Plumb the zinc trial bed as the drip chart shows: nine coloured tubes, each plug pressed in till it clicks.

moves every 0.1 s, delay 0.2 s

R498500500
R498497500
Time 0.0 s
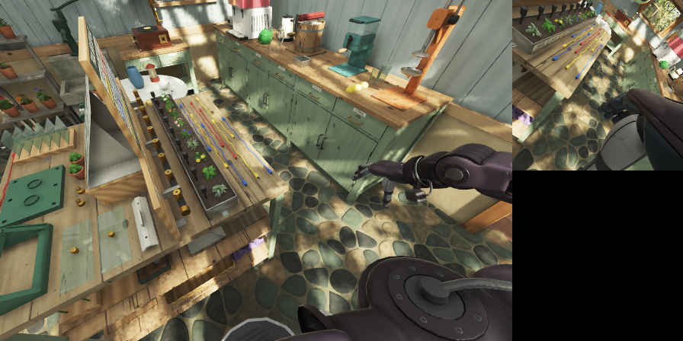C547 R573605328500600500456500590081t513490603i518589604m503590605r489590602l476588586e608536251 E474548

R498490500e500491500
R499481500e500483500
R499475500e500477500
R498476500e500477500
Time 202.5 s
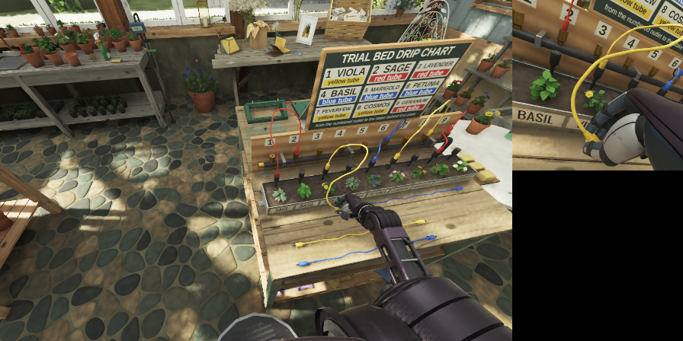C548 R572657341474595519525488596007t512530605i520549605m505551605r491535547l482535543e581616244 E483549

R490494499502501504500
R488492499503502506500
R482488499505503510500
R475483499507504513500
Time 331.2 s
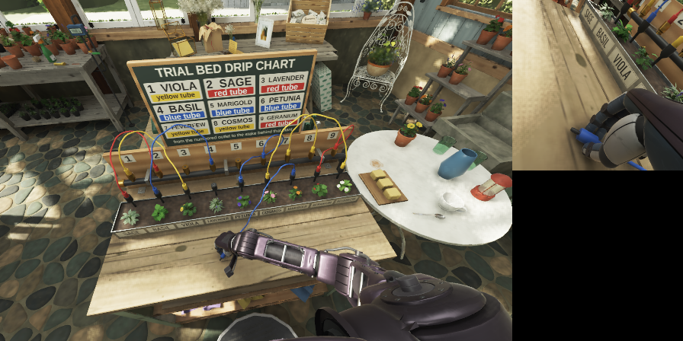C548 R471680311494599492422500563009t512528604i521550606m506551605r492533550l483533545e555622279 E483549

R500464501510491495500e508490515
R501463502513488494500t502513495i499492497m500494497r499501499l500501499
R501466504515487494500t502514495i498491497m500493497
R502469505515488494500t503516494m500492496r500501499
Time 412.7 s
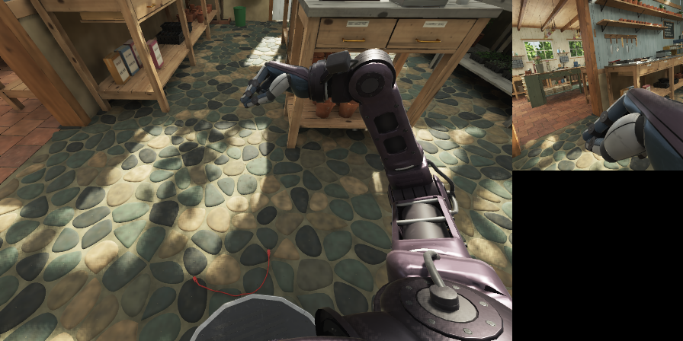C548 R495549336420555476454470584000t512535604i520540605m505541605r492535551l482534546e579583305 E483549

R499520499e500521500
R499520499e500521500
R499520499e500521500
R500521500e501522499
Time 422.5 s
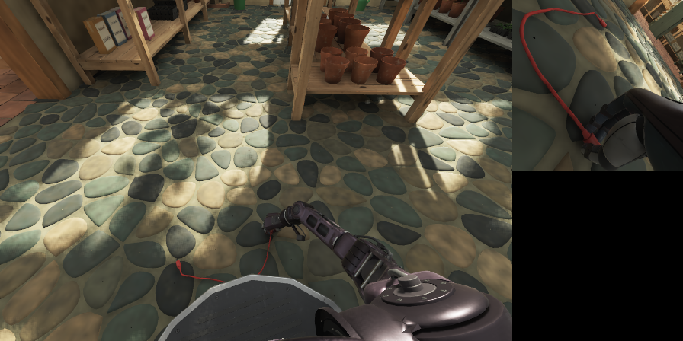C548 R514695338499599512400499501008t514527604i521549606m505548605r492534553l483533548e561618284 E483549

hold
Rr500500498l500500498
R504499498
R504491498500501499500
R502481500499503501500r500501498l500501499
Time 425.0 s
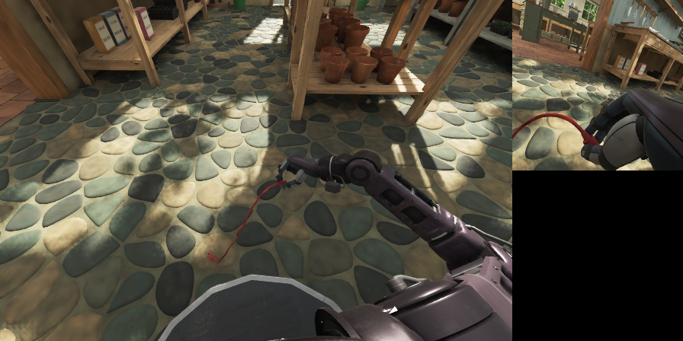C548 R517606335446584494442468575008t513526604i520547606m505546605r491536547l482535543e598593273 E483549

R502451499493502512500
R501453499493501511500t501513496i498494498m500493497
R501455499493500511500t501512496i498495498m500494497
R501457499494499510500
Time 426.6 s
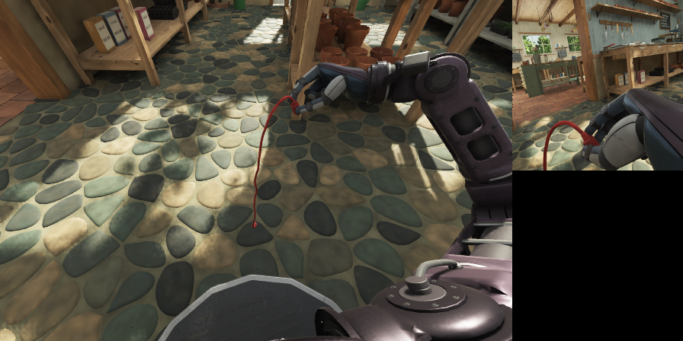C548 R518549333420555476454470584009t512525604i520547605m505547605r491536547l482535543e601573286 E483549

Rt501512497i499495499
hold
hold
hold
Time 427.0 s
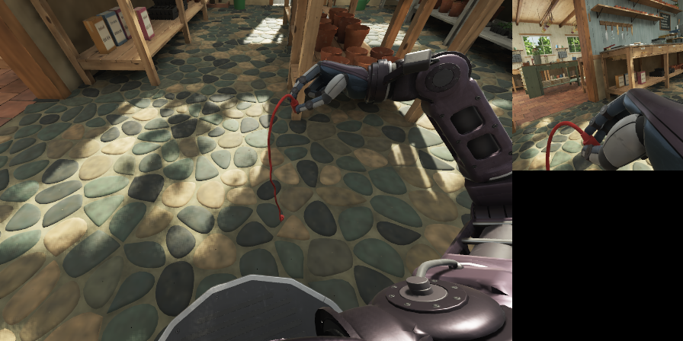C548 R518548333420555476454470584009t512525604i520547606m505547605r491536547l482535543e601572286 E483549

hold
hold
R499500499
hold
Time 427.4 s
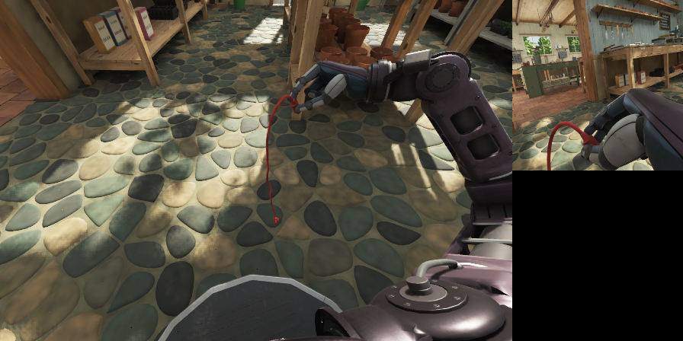C548 R518548333420555476454470584009t512525605i520547606m505547605r491536547l482535543e601572286 E483549

hold
hold
hold
hold
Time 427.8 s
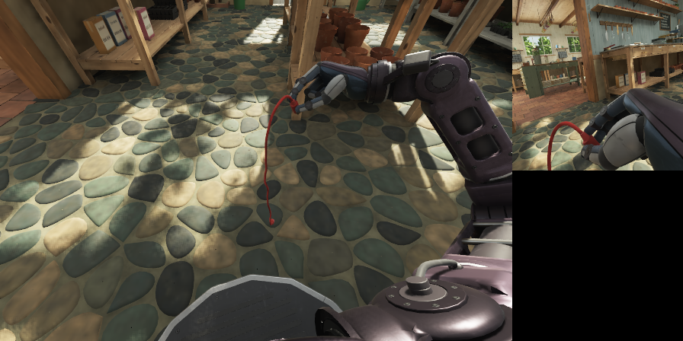C548 R518548333420555476454470584009t512525605i520547606m505547605r491536547l482535543e601573286 E483549

hold
hold
hold
R499499500t502512496i499495498
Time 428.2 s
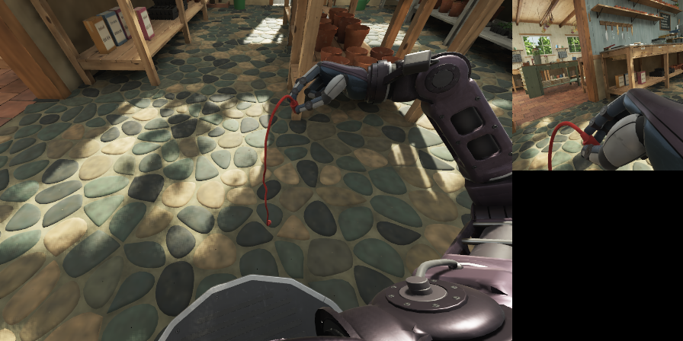C548 R518548333420555476454470584009t512525605i520547606m505547605r491536547l482535543e601573286 E483549

R499497500
R499494500e500494500
R500491500e500490499
R499487500e500487499
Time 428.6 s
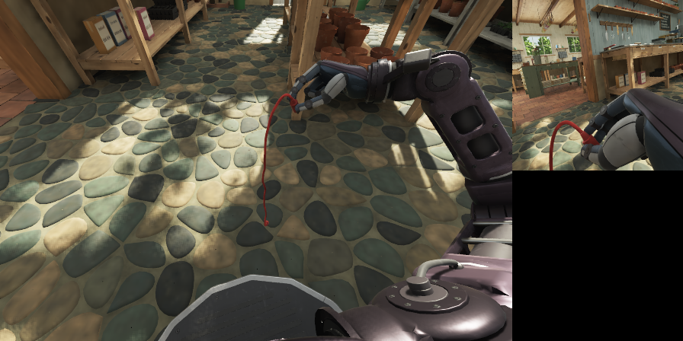C548 R518548333420555476454470584008t513526604i521547606m505547605r491536547l482535543e601572286 E483549

R499484500e500485500
R499480500e500481500
R500477500e500478500
R499474499e500476500
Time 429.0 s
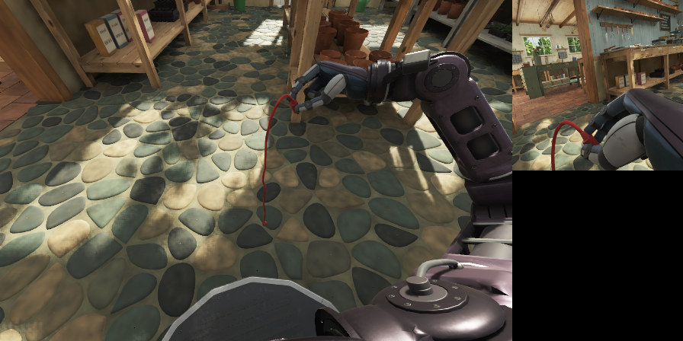C548 R518548333420555476454470584008t513526604i521547606m505547605r491536547l482535543e601573286 E483549

R499472499e500474501
R499471500e500473501
R500473500e500475501
R499477500e500478500
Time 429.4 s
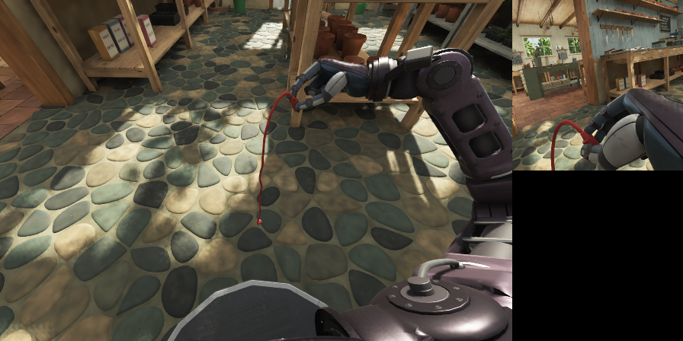C548 R518547333420555476454470584008t513526604i521547606m505547605r491536547l482535543e601572286 E483549

R499478500e500478500
R499479500e500479500
R499479499e500481500
R499480499e500481500
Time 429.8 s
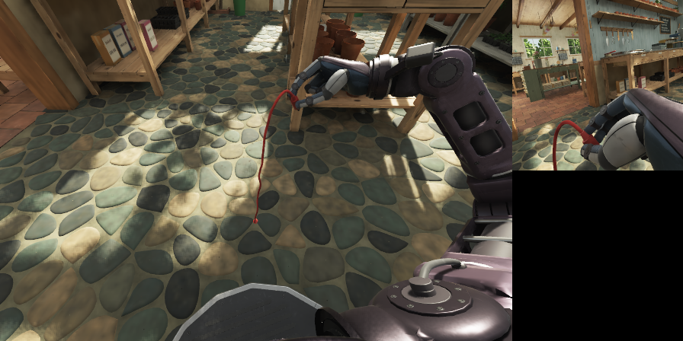C548 R518546333420555476454470584008t513526604i521547606m505547605r491536547l482535543e601571287 E483549

R499481500e500482500
R500482500e500483499
R500480500e500481500
R499481499t500511497e500482499
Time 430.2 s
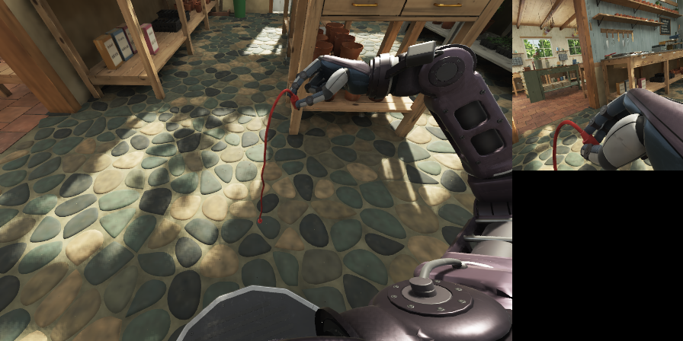C548 R518546333420555476454470584008t513526604i521547606m505547605r491536547l482535543e601571287 E483549

R499479500e500480500
R499480500e500481500
R499482500e500482500
R499482499e500483499
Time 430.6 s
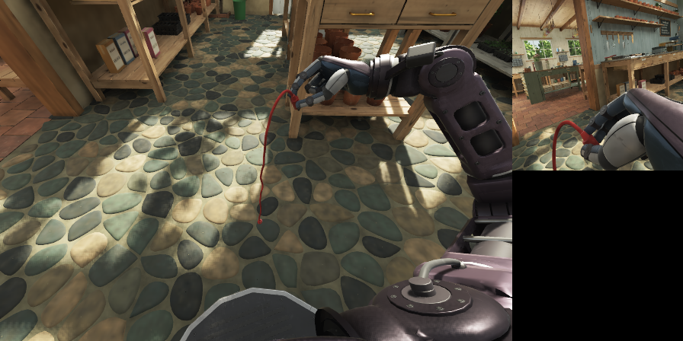C548 R518546333420555476454470584009t513526604i521547606m505547605r491536547l482535543e601572287 E483549

R499480499e500481499
R499479500e500479500
R499478500e500479500
R499478500e500479500
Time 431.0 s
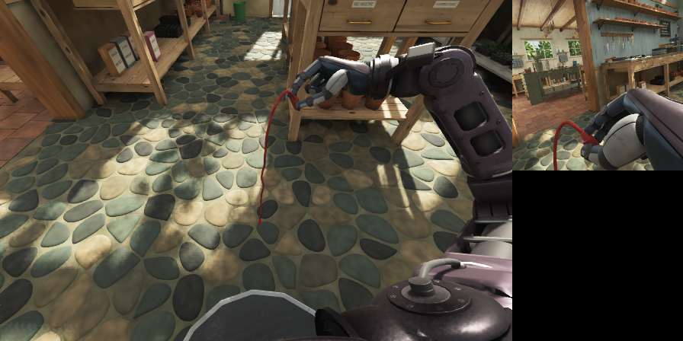C548 R518546333420555476454470584009t513525604i521547606m505547605r491536547l482535543e601572287 E483549

R499478499e500479500
R499480500e500481500
R499480500e500481500
R499481500e500482499
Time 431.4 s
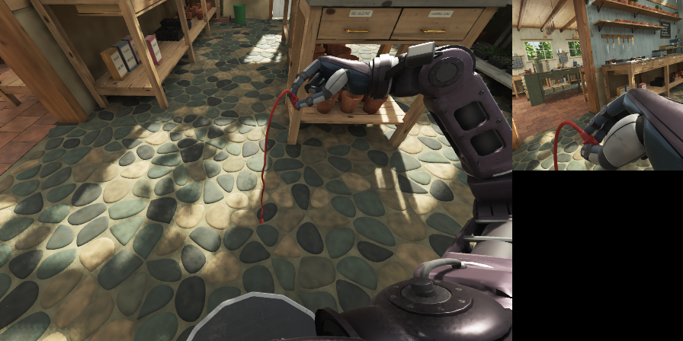C548 R518546333420555476454470584009t513525604i521547606m505547605r491536547l482535543e601572287 E483549

R499479499e500480500
R499480499e500481500
R499481500e500482500
R499481500e500482499
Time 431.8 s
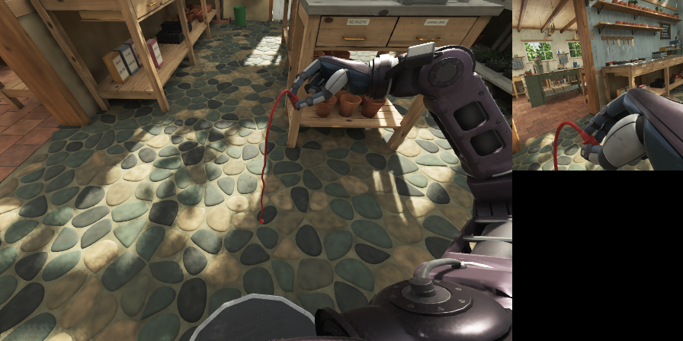C548 R518546333420555476454470584009t513525604i521547606m505547605r491536547l482535543e601571287 E483549

R499479500e500480499
R499477499e500478499
R499476499e500477500
R499477500e500478500
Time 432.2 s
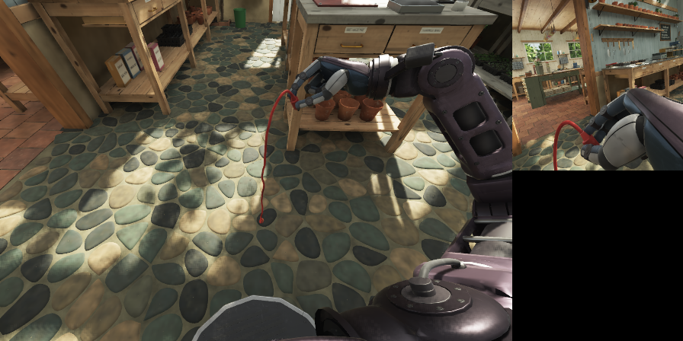C548 R518547333420554476454470584009t513525604i521547606m505547605r491536547l482535543e601572287 E483549

R499478500e500479500
R499479500e500480499
R499477499e500477499
R499476499e500476499
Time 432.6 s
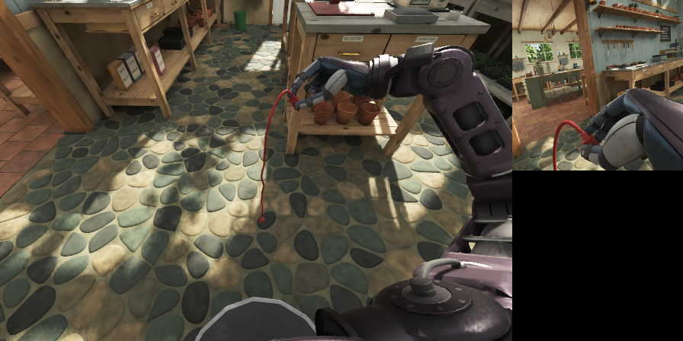C548 R518546333420555476454470584009t513525604i521547606m505547605r491536547l482535543e601572287 E483549

R499475500e500476500
R499476500e500477500
R499478500e500478500
R499481499e500480498
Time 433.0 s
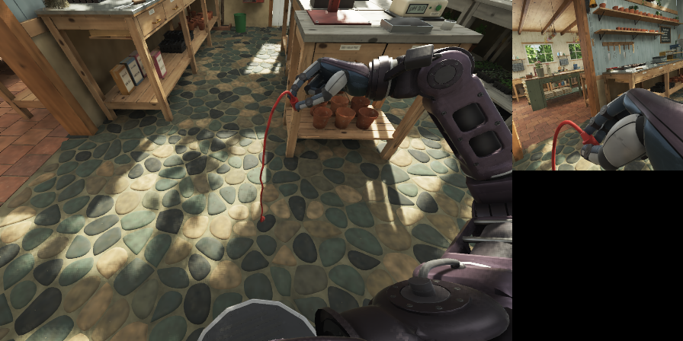C548 R518547333420555476454470584009t513525604i521547606m505547605r491536547l482535543e601573287 E483549

R499484499e500483498
R499488499e500488498
R499492500e500493499
R499496500
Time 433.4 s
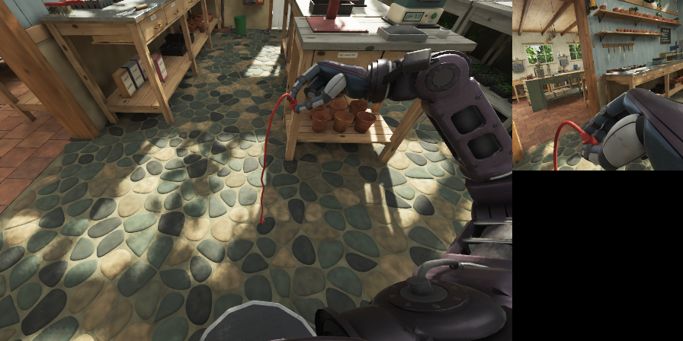C548 R518548333420555476454470584009t513525604i521547606m505547605r491536547l482535543e601573286 E483549

hold
hold
hold
hold
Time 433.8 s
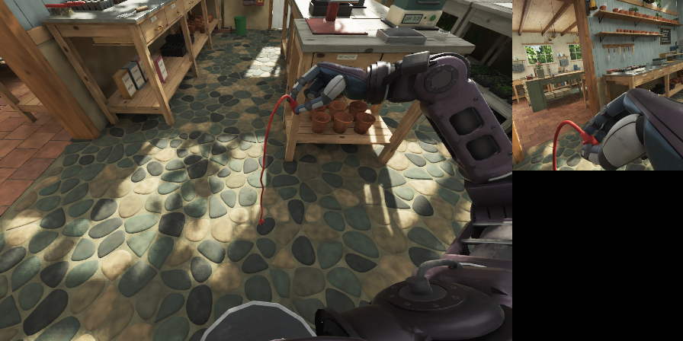C548 R518549333420555476454470584009t513525604i521547606m505547605r491536547l482535543e601573286 E483549

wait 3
R499498500
R499496500e500496500
R499492499e500493500
R499489499e500489499
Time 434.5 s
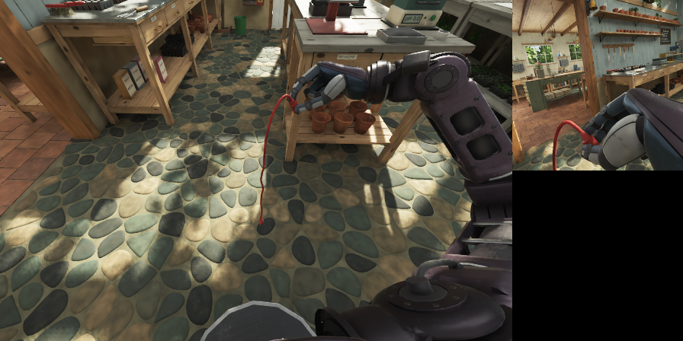C548 R518548333420555476454470584009t513525604i521547606m505547605r491536547l482535543e601572286 E483549

R499485499e500486500
R499482500e500482500
R499479500e500480500
R499475500e500477500
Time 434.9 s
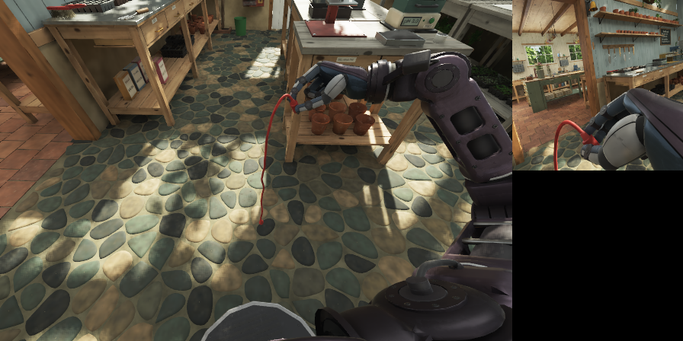C548 R518548333420555476454470584009t513525604i521547606m505547605r491536547l482535543e601572286 E483549

R498473499e500475501
R498473499e500475502
R499477499e500479501
R499481500e500482500
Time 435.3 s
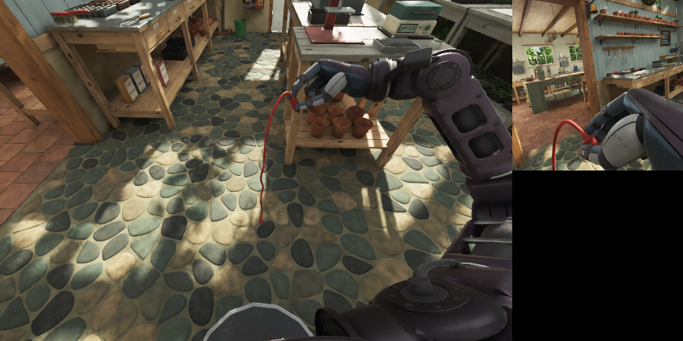C548 R518547333420555476454470584009t513525604i521547606m505547605r491536547l482535543e601572286 E483549

R499481500e499482500
R498479499e499480500
R499477499e500478500
R499478499e500479500
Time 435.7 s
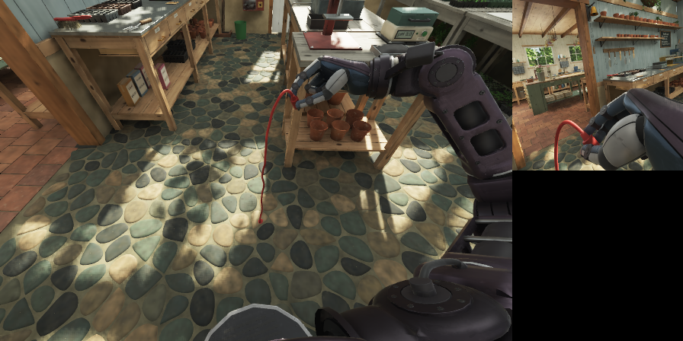C548 R518546333420555476454470584009t513525604i521547606m505547605r491536547l482535543e601571287 E483549

R499479500e500480500
R498480500e500480500
R498481500e500481499
R499479499e500479499
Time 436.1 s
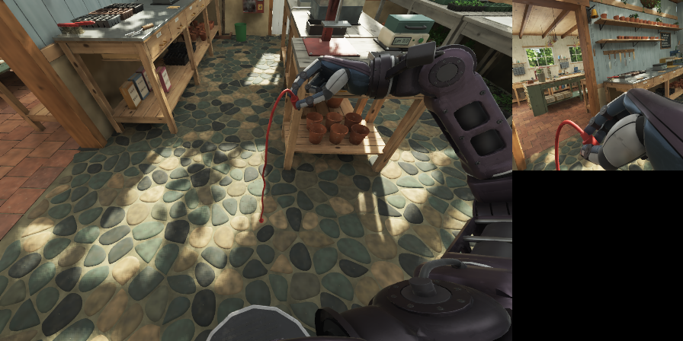C548 R518546333420555476454470584009t513525604i521547606m505547605r491536547l482535543e601571287 E483549

R499476499e500478500
R499478499t499512496e500479500
R499479500e500480500
R499479500e500480500
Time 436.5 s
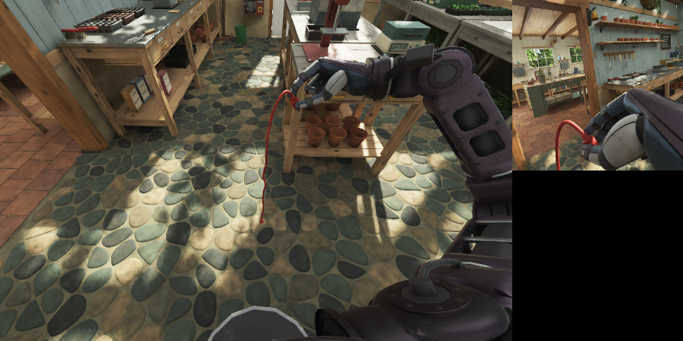C548 R518546333420555476454470584009t513525604i521547606m505547605r491536547l482535543e601571286 E483549

R499480500e500481500
R498481499e500482499
R498478499e500479500
R499479499e500479500
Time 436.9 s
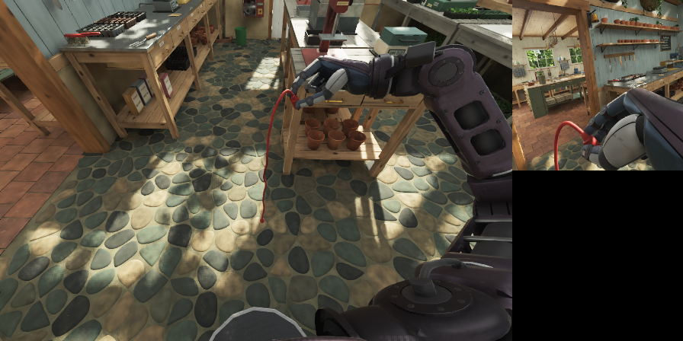C548 R518546333420555476454470584008t512526604i521547606m505547605r491536547l482535543e601571287 E483549

R499481500e500482499
R499479500e500480500
R499479499e500480500
R499481499e500482500
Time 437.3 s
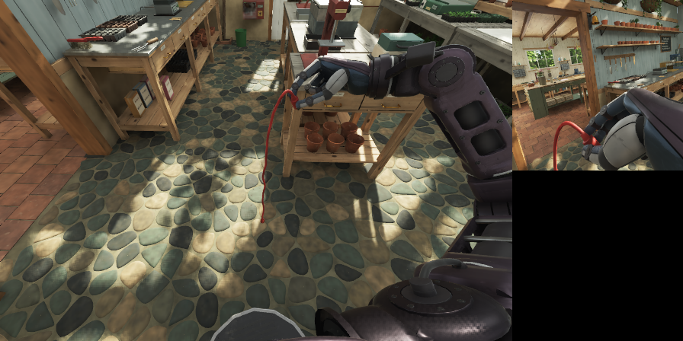C548 R518546333420555476454470584008t512526604i521547606m505547605r491536547l482535543e601571287 E483549

R499482499t501511497e500483499
R498481500e500482500
R498481500e500482500
R498481499e500482500
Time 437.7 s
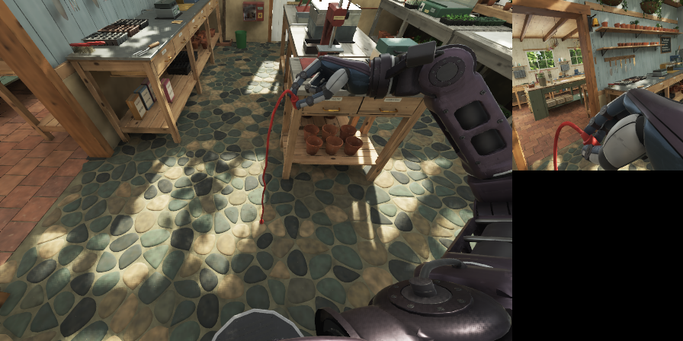C548 R518546333420555476454470584008t512526604i521547606m505547605r491536547l482535543e601571287 E483549

R499482499e500483499
R499482499e500482499
R499480500e500481500
R498481500e500481500
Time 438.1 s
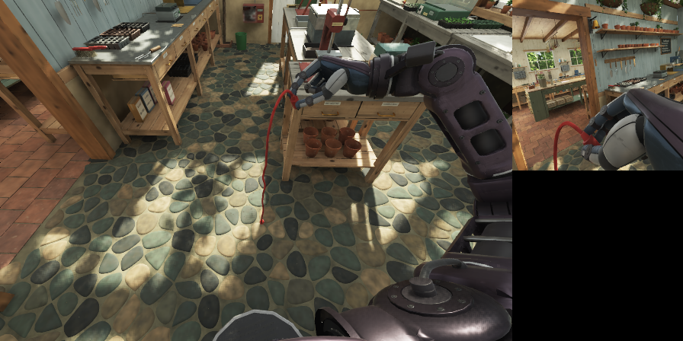C548 R518546333420555476454470584009t512526604i521547606m505547605r491536547l482535543e601571286 E483549

R498480500e500481500
R499479499e500481500
R499480499e500482500
R499482499e500483499
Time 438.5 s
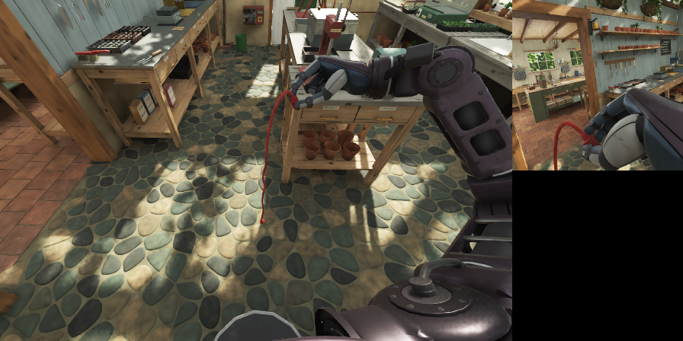C548 R517546333420555476454470584009t512526604i521547606m505547605r491536547l482535543e601571287 E483549

R498481499e500482499
R498479499e500480500
R499480500e500481500
R499481500t502512496e500482499
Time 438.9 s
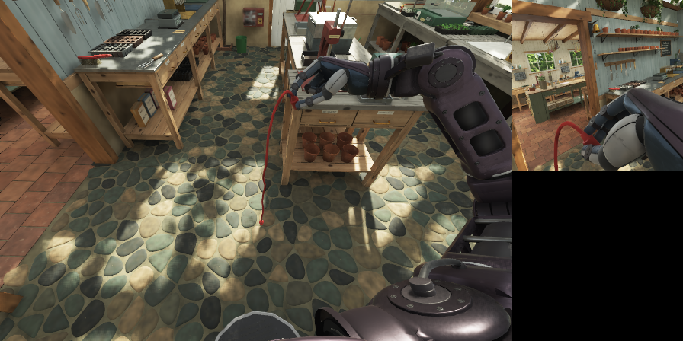C548 R518546333420555476454470584009t512526604i521547606m505547605r491536547l482535543e601570286 E483549

R499480500e500481499
R498481499e500480499
R498483499t501513496m499492496e500482498
R499486499t501514496i498493498e500485498
